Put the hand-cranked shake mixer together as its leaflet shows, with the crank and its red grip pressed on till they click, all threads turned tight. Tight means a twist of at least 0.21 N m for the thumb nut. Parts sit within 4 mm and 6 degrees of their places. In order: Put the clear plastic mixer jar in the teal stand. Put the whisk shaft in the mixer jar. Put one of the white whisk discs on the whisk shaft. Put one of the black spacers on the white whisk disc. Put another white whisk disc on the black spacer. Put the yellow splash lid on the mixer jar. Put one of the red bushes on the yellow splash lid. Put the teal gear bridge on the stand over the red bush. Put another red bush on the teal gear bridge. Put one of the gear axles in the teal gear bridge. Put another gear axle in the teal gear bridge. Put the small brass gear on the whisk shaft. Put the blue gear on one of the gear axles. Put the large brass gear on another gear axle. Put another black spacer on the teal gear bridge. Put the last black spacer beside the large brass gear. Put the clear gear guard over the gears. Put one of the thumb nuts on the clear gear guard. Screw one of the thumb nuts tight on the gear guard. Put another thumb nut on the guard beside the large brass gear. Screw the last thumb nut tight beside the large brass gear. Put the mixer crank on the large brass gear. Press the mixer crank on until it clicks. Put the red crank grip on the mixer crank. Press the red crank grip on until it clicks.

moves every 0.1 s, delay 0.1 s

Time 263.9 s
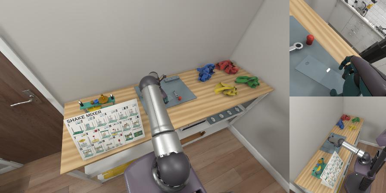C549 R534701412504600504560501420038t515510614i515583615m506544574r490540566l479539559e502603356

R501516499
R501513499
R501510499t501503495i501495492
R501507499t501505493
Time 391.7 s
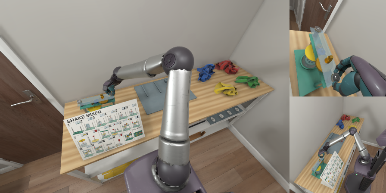C549 R438653389502600499423502563018t513532624i524567625m506565624r490540560l479540554e517551329

R499496499502550502500e425476445
R499497500502550501500r500501498l500501498e428487449
R499497500502552501500
R499497500502554501500
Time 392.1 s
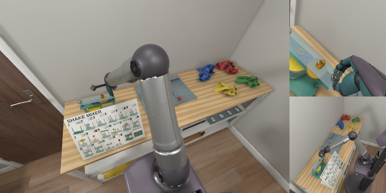C549 R438653389501600499466501594018t513532624i524567625m506565624r490541557l479541552e495545313

R499498500503561500500t505514496r499501499l500501499
R499498500502568500500
R499498500502573499500
R499498501502576499500r500501499
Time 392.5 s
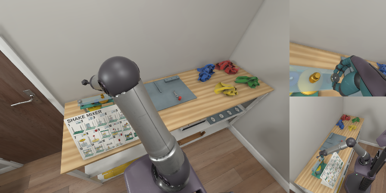C549 R438653389500600499534501594019t513532624i524566625m506565624r490542556l478542551e478550307

R500499501501577499500
R500499502501573499500
R501499501501554499500i499496499m500498499
Rt506516495
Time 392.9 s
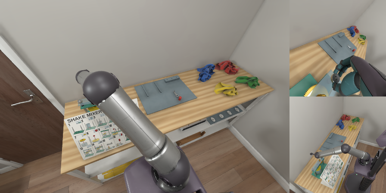C549 R438653389500600500590500544019t512531624i524566625m506565624r490543556l478542551e465564312

R502498500500514500500
hold
Rt507515496i499495499
hold
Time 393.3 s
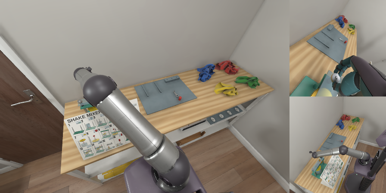C549 R438653389500600500594500533019t513532624i524566625m506565624r490543556l478542551e464567313

R503499501500500500500t504511497i499496499
R503499502500495500500t501504499i500498500m500499500
R503499502500489500500t499499500i500501500m500501500
R502499501501484500500t500497500i500503500m500504500
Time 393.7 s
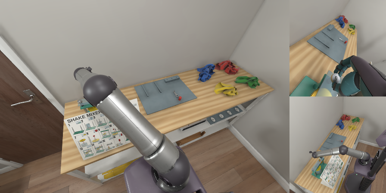C549 R438653389500600500593500537022t513529625i523566625m506565624r490543556l478542551e464566313

R502499499501479500500t500497500i500506500m500506500
R501499498500465500500t502494499i500504500r500500503l500499504
R501498497500449500500t503494499i500501500m500502501r500499504l500499503e526464482
R501498498500436500500t502496500m500501501r500498507l501498506
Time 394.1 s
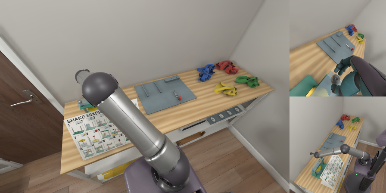C549 R438653389501600500576500565033t514523624i523571625m506571625r490542559l478541554e468559308

R502498498500430500500t501499500r500499504l500499503
R501498498500427500500t500501500r500501503l500500503
R501498498500428500500t500501500i500501500r500500502l500500502
R501497498501434501500r500500502
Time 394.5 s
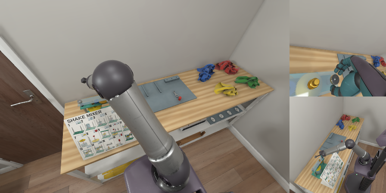C549 R438653390501600499509501600034t515522624i523571625m506571625r490542564l478540558e482548306

R502497499501441501500
R502496500501447501500r500499501l501500501
R502497501501451501500r500499501e569505544
R502497501501452501500r500499501e573515549
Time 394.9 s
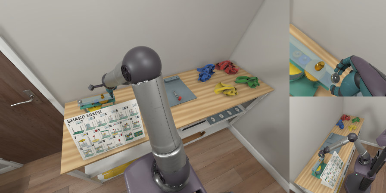C549 R438653389502600500450501587034t515522624i523572625m506571625r490540565l479539559e501545316

R502498501500452502500t500503500i500497500m500496500
R501497501500449502500t500504500i500496500m500495500
R502497501499444502500t500504500i500496500m500495500
R502496502500450503500t500504500i500496500m500495500
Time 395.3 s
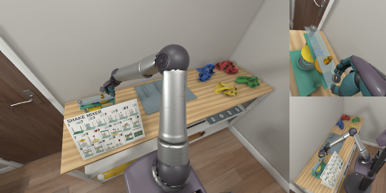C549 R438654389503600501412502548027t515526624i523568625m506567625r490540566l479539559e524556334

R503496502500466503500t500504500i501496500m500499500
Rt500504500i500499500
Rt500504500i500501500m500501499
R501498499499508501500t500504500
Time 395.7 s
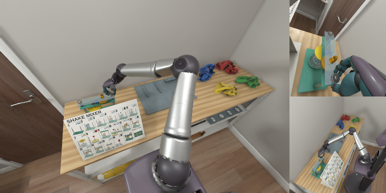C549 R438653389500600501402500521023t515529624i524568626m506567626r490540566l479539559e535568342

R501499499499527500500t500508498i499493499m500494498r500500499
R500499499500543500500t501517494i499488497m500489496r500500497l500500497
R500498499500550500500t503524490i498484495m499486495
R501496500501551501500r500500497e419449438
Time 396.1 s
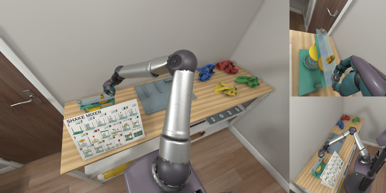C549 R438654389501600500415501553018t513532624i524565625m506564624r490540563l479540557e523555333

R501495500501550501500t506524491r500500497l501501498e419464440
R501495500502549501500t507524491l501501498e424477444
R500496500502550501500r500500497l500501498e428489449
R500496500502553501500
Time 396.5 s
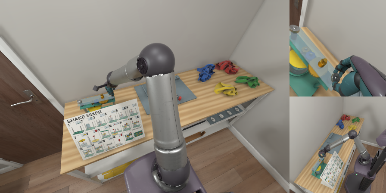C549 R438653389501600499454501589017t514531624i524565625m505563624r490540560l479541554e499545316

R500497500502555500500i498486496r500501497l500500498
R500497499502555500500
R500497499502554499500t505525490m500490496l500501498
R500497500502553499500
